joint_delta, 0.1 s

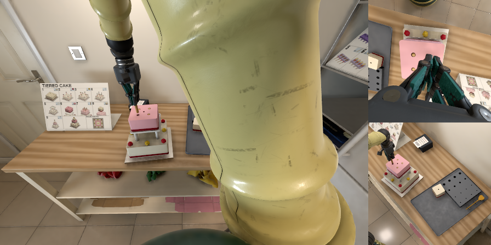R joints 161 -13 -10 106 19 -58 25, 684 -211 312, 0 0 -100, 66 75 0, 2. Torso joints 555. Base. Head -37 38. Camera 119 -52 616, 62 -48 -62, -61 -80 0

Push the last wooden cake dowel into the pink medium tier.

R496500502504502509500498 B500500500 E501500
